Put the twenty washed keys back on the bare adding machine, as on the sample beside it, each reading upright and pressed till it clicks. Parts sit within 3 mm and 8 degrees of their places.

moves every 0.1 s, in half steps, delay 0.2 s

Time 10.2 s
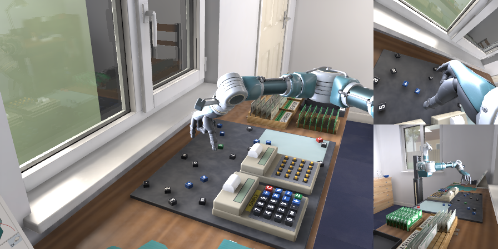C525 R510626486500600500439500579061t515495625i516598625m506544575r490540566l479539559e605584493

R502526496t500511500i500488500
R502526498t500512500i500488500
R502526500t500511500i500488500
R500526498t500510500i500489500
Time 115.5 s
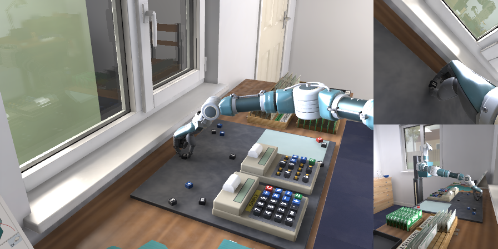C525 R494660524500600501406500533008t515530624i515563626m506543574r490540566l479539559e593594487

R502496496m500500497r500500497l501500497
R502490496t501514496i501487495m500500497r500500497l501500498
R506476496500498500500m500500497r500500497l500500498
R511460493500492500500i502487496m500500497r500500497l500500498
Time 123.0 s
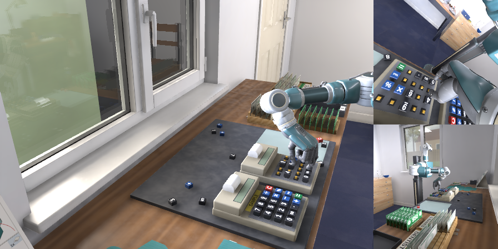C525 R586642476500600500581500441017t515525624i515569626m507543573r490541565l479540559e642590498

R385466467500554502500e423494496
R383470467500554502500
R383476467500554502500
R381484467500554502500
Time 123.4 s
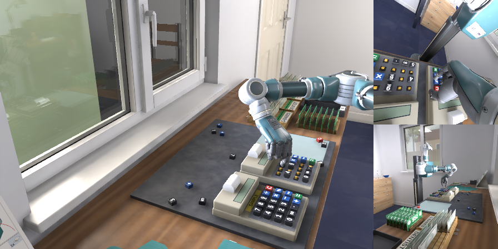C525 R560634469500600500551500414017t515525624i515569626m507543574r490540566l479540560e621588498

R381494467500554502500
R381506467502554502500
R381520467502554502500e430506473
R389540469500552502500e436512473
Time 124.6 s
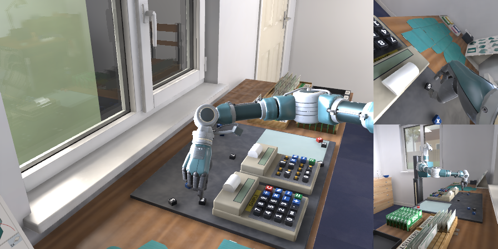C525 R508654455500600500472500404017t515525624i515569626m507543574r490540566l479540560e592598486

hold
hold
hold
R500504498e496496498
R500512498502500500500
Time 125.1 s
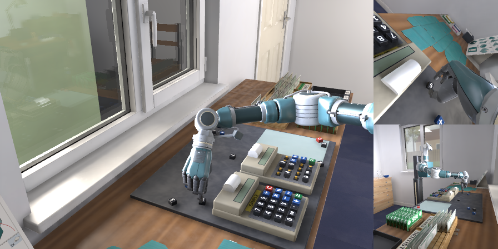C525 R508656455499600500472500404017t515525624i515569626m507543574r490540566l479540560e592600486

R502516498
R502518498
R502514500
R502510498
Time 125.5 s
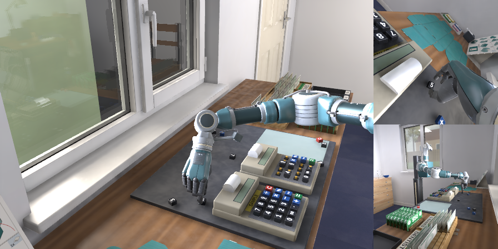C525 R508658455499600500472500404017t515525624i515569626m507543574r490540566l479540560e592599485

hold
hold
R500498498
hold
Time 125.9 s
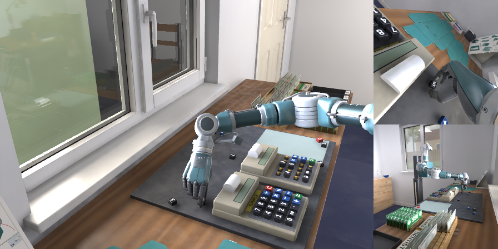C525 R508660455499600500472500404017t515525624i515569626m507543574r490540566l479540560e592601485

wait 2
Rt500504501i500494500
hold
Rt500505500i500494500
Rt500506500i500493500
Rt500506500i500494500
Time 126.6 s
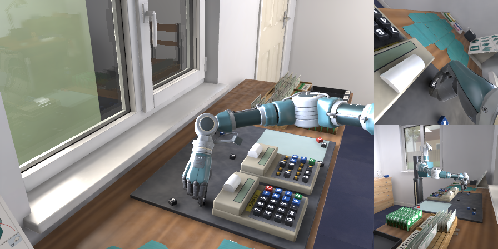C525 R508660455499600500472500404011t515528625i515564626m507543574r490540566l479540560e592601485

Rt500502499i500497499
Rt501507497i501492497m500500499r500500499l500500499
Rt501512495i502487495m500500497r500500497l500500497
Rt502516495i503486495l501500497
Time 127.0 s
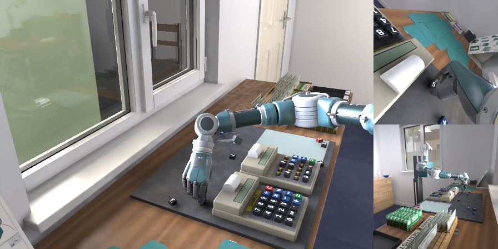C525 R508660455499600500472500404007t515530625i515561626m507544574r490540566l479540559e592601485

Rm500500497r500500497
R502496498m500500497r500500497l501501498
R502490498t501514496m500500497r500500497l500500498
R502476498i501486495m500500497r500500497l500500498
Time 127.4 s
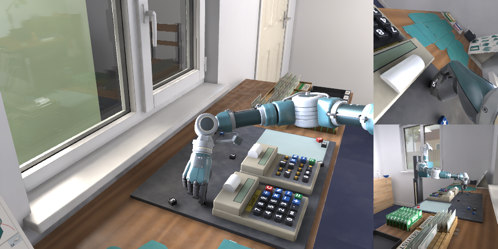C525 R508660455499600500472500404006t515531624i517560625m507544570r490540563l479540557e592601485

R504458498t502514496m500500497r500500497l500500498
R512436501500508500500
R525414508500518500500m500500497r500501498l500501498e540458529
R550406518500534500500e578450544
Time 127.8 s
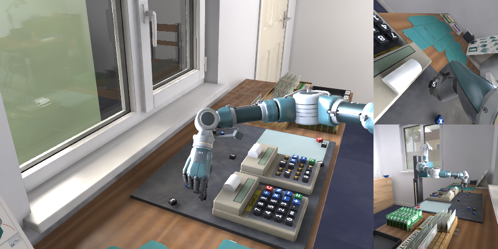C525 R508654455499600501472500404006t515531624i516560625m507544567r490540559l479540554e592599486

R576412528500552500500
R599434536500566500500m500501498r499501499l500501499
R607458540500574500500
R612480541498576498500
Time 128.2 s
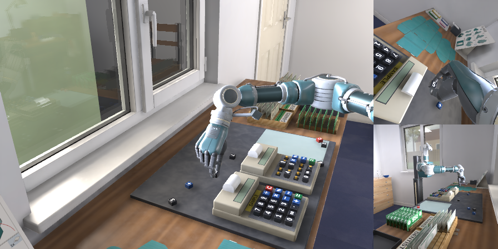C525 R520636460499600501446500416006t515531624i516560625m507544564r490541558l479541552e607590494

R611494539498578498500r500501499l500500499
R611506539500578500500
R609516540500578500500
R611524539498576498500
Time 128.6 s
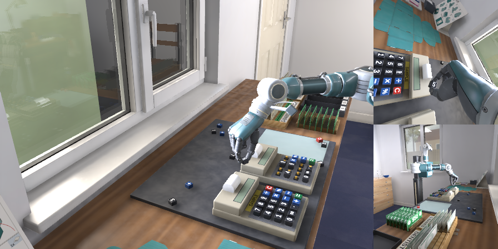C525 R543633470499600501410500456007t515531624i516560625m507545563r490542557l478542551e640585499

R609530540498576498500
R605536538500574500500
R593538535500566500500
R576536528500554500500
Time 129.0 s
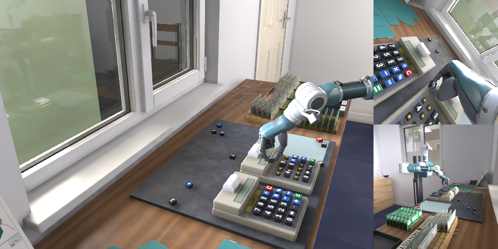C525 R568639480499600500401499516007t515531624i516560625m507545563r490542556l478542551e674583489

R556534522500540498500
R537528513500526498500
R519520507502514498500
R506510500502506500500
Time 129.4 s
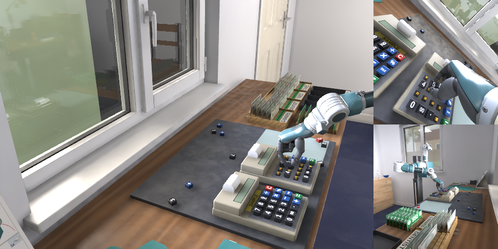C525 R580646484499600500410500543007t515531624i516560625m507545563r490542556l478542551e683582484

R500504498
R500500498500500500500
hold
hold
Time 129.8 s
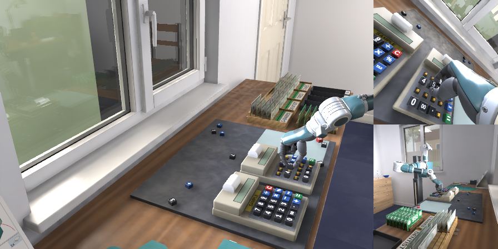C525 R582648485499600501412499547007t515531624i516560625m507545563r490542556l478542551e684581483

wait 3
R500504498500502500500
R498508498500504500500
R498514498
R500514498
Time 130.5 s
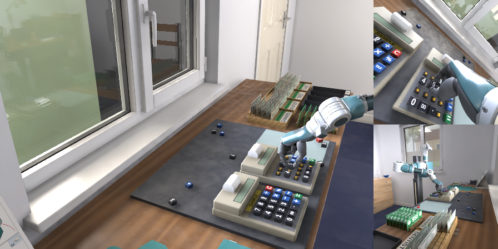C525 R582649485500600500412499548007t515531624i516560625m507545563r490542556l478542551e684581483

R502510498
R500506498
R500502498
hold
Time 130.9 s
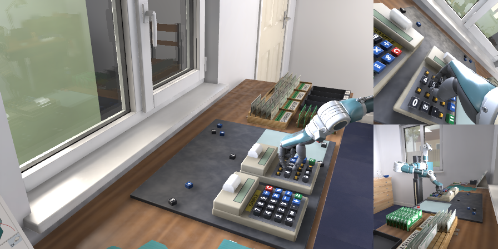C525 R582651485500600500413500549007t515531624i516560625m507545563r490542556l478542551e683582484

hold
hold
hold
Rt500507498i501493498
Rt499500500i500499500
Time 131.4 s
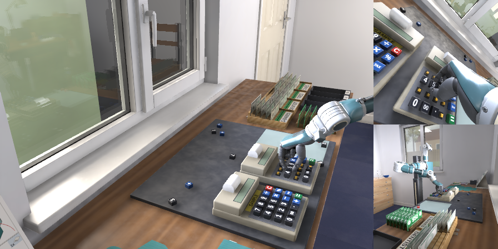C525 R581651485500600500413500549007t515531624i516560625m507545563r490542556l478542551e683582484

Rt500499500i500501500
Rt501499500i500502500
Rt501498500i500502500
Rt500497500i499502500
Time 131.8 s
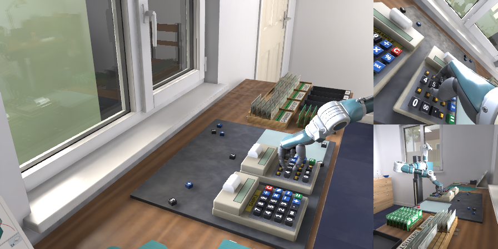C525 R581651485500600500413500549010t515529624i515562626m507545563r490542556l478542551e683582484

Rt500495500i500506500m500499504r500499504l500499503
Rt500497500
Rm499499508r500497504l501498506
Rm499499507r500499505
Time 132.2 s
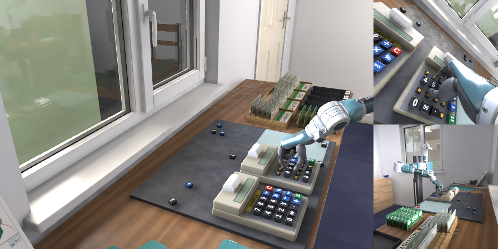C525 R581651485500600500413500549015t515525624i515566626m507544565r490541558l478541552e683582484

R500494498m500500506l500500503
R500484498m500500502r500501503l500500502
R492474497500502500500m500501502r500500502l500500502
R479468494500504500500r500500502
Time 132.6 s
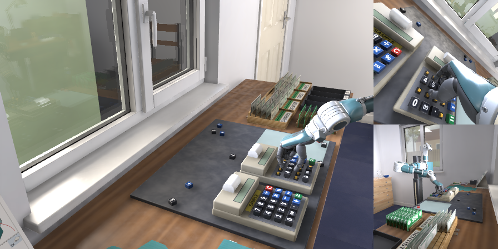C525 R581651485500600500413500548017t515524624i515569626m506543573r490540564l478540557e683582484

R453470492500506498500
R425474490500510498500
R401482490500512500500
R387488489500512500500e370512552
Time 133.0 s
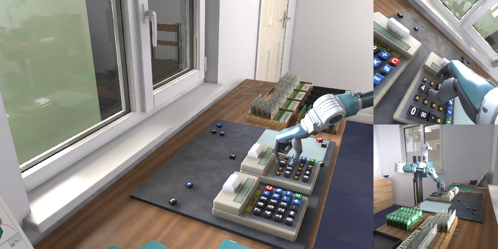C525 R575645484500600500414500551017t515524624i515569626m506544574r490540566l478540559e679582486

R381494487502512500500e361506543
R378496485502510500500e358504529
R380502483502510500500e365508517
R382502485500510502500e372510504
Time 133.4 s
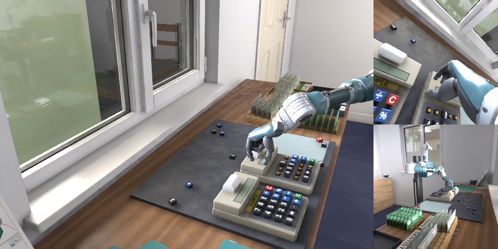C525 R552643482501600500419501559017t515524624i515569626m506544574r490540566l478540559e653585497

R382504485500510502500e375508494
R383506487500510502500
R380510485502510502500
R382518485502512502500
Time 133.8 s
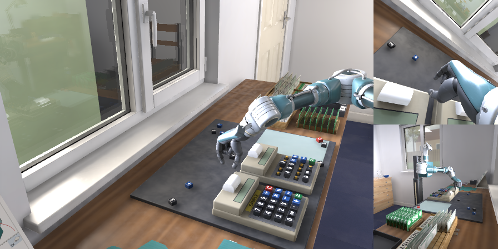C525 R527644480501600500423501564017t515524624i515569626m506544574r490540566l478540559e626587498

R395530486502512500500
R413542489502512500500e413518461
R441546493500508502500
R472540496500504502500
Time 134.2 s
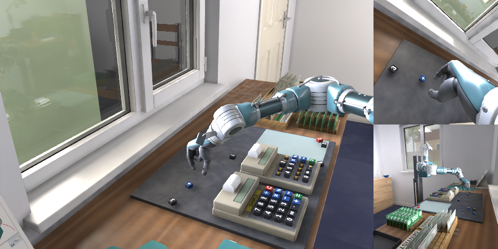C525 R504648477501600500429501570017t515524624i515569626m506544574r490540566l478540559e601590492

R494528500
R500514500
hold
hold
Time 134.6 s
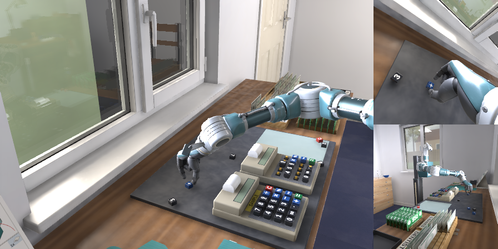C525 R498656477501600500431501572017t515524624i515569626m506544574r490540566l478540559e593594487

hold
R502498498
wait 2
R502504498
R502510498502500502500
R502516498
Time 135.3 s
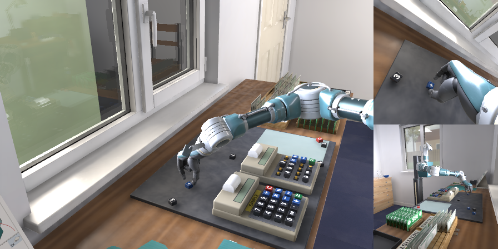C525 R498656477500600500431500572017t515524624i515569626m506544574r490540566l478540559e593594487

R502516498
R500512498
R500508498
hold
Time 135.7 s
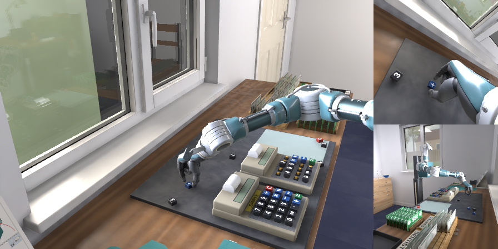C525 R498659477500600501431499572017t515524624i515569626m506544574r490540566l478540559e593596487

hold
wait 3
Rt500505500i500494500
hold
Ri500494500
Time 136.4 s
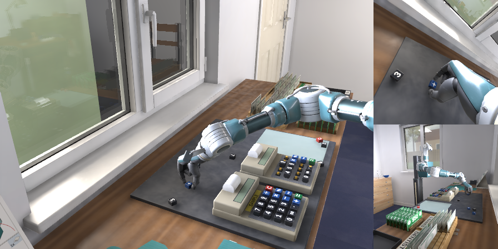C525 R498660477500600501431499572017t515524624i515569626m506544574r490540566l478540559e593596487

Rt500504500i500493500
Rt500504500i500494500
Rt499500500i500497499
Rt500506498i501493497m500500499r500500499
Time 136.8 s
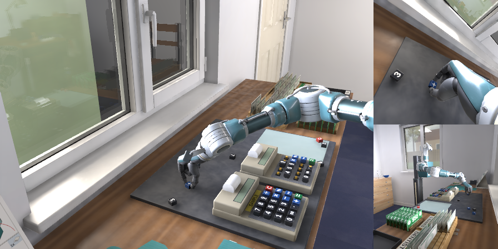C525 R498660477500600501431499572009t515529624i516563626m506544574r490540566l478540559e593596487

Rt501511497i502488496m500500497r500500497l501500498
Rt502516495i502487495
Rm500500497r500500497l501501497
R502496496i502486496m500500497r500500497
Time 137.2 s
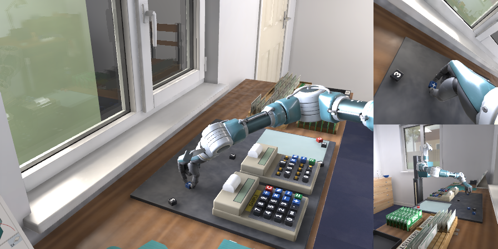C525 R498660477500600501431499572007t515529624i516560625m506544572r490540564l479540558e593596487

R502490496m500500497l500500498
R504478498500498500500i502485495m500500497r500500497l500500498
R510462499500492500500
R524450502500476500500m500500497r500501497l500501498
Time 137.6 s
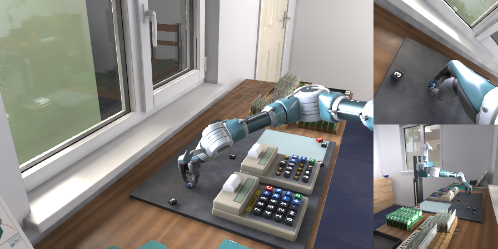C525 R498659477500600501431499572007t515531624i515560626m506544569r490540561l479540556e593596487

R544446505500458500500
R563452507500442500500m500500497r500501498l500501498e591466541
R573460506500432500500
R575470506498428500500m500500497r500501499l500501498
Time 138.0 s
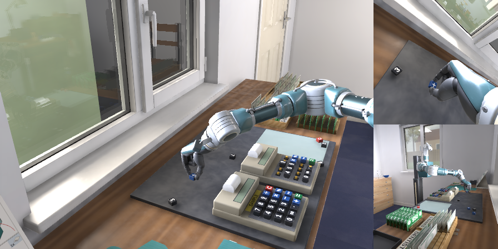C525 R503651477500600501420499560007t515530624i516560626m506545566r490541558l478541553e601592491

R575478506498426500500
R575482508500426500500
R577484508500426500500r499501499
R577486508498426500500
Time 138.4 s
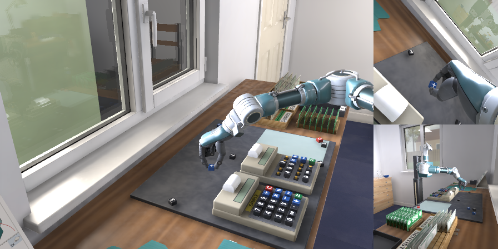C525 R518644479499600501401499515007t515530624i516560626m507545563r490542557l478542551e622587498

R577490508498426500500
R575494508500426500500
R575496506500426498500
R577496506498426498500e522502498
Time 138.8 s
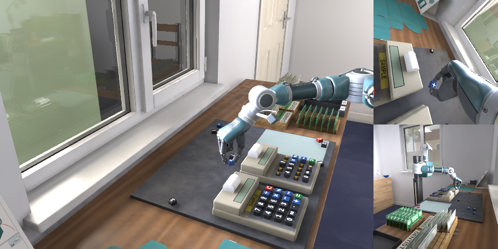C525 R533641482499600501407499464007t515530624i516560626m507545562r490542556l478542551e637587499

R577498506498426498500e516498499
R577498508500426498500
R577500508500426498500
R577502508500426498500
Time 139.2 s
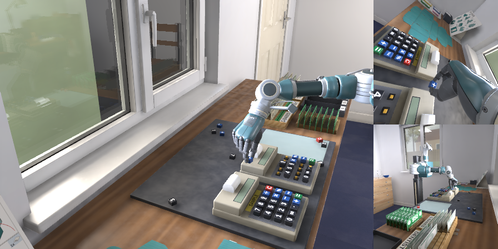C525 R549641484498600500437499423007t515530624i516560626m507545562r490542556l478542551e643587498

R577502506500426498500
R579504508500426498500
R577504508500426496500
R577506508500424496500e504496500
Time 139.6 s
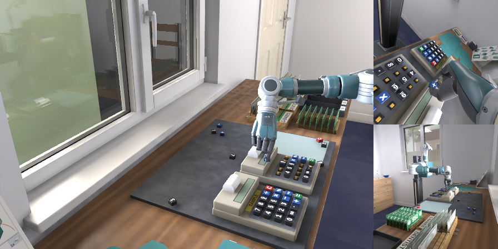C525 R564641486498600500483500401007t515530624i516560626m507545562r490542556l478542551e645588498

R577508508500424498500e508494499
R579508508500426498500
R579510508502426498500
R573512506502430498500
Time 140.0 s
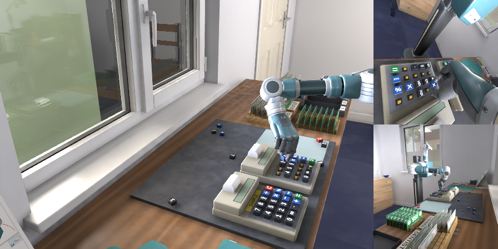C525 R582642488498600499541500409007t515530624i516560626m507545562r490542556l478542551e649587498

R565514507502438496500
R555514506502448496500
R542512503500460498500
R528512500500472498500
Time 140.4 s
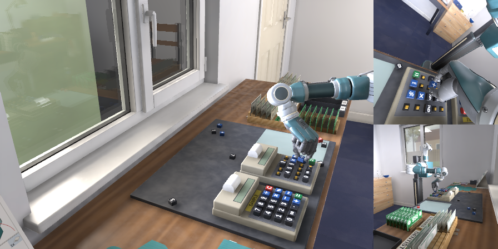C525 R594645490499600499575501434007t515530624i516560626m507545562r490542556l478542551e653587497

R516510501502484500500
R508506499502492500500
R504502498
hold
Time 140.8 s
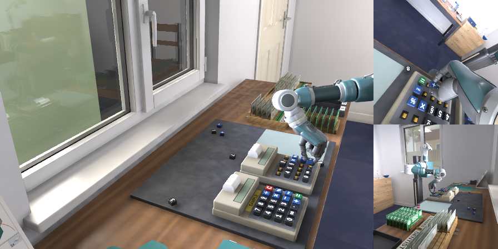C525 R601647491499600499588500452007t515530624i516560626m507545562r490542556l478542551e656587496

hold
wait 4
R502504498500502500500
R502508498500504500500
R502512498502504498500
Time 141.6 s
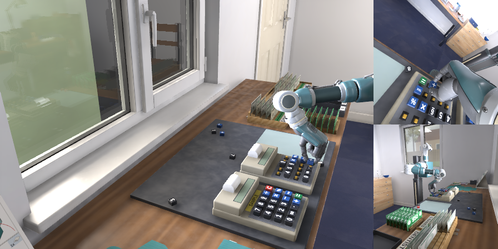C525 R601648491500600500588500453007t515530624i516560626m507545562r490542556l478542551e656587496

R502512498
R502510496500500500500
R502506498
hold
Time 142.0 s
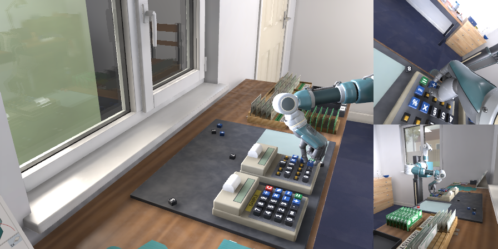C525 R601650491501600500587500451007t515530624i516560626m507545562r490542556l478542551e656588496

R500500498
hold
hold
hold
